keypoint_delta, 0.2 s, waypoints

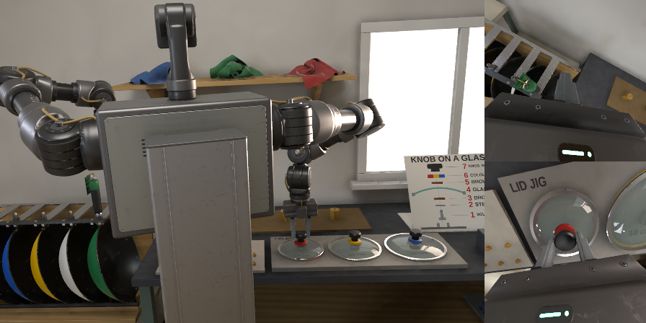R 173 617 1296, 1 100 0, 100 -1 2, 38. L -473 329 1420, -18 71 68, 97 0 25, 0. Base. Camera 1497, -1 26 97, 100 5 0

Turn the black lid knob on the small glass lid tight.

R500501499538500513459501490 L500500500504500501495500499 B500500500
